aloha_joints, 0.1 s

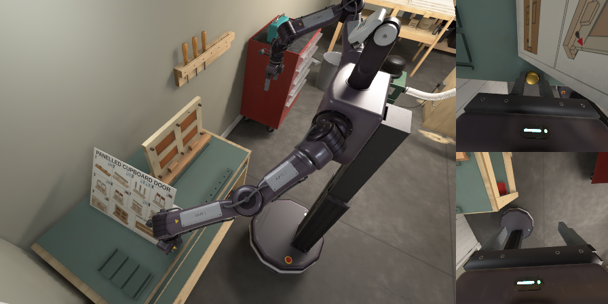R joints -32 132 33 118 -67 27 147, 430 -276 330, 0 0 -100, 0 -100 0, 110. L joints 41 55 -36 29 -71 -21 -133, 432 616 30, 0 0 -100, -1 -100 0, 27. Torso joints 859. Base. Camera 113 819 1050, 29 -58 -76, -87 -50 5
[0.709, 0.962, -0.623, 0.512, -1.245, -0.362, -2.314, 0.24, -0.564, 2.307, 0.584, 2.052, -1.163, 0.473, 2.565, 1.00, 0.859, 0.000, 0.000, 0.000]

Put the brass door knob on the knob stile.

[0.701, 0.977, -0.617, 0.544, -1.260, -0.364, -2.293, 0.19, -0.564, 2.307, 0.584, 2.053, -1.163, 0.473, 2.566, 1.00, 0.859, 0.000, 0.000, 0.000]
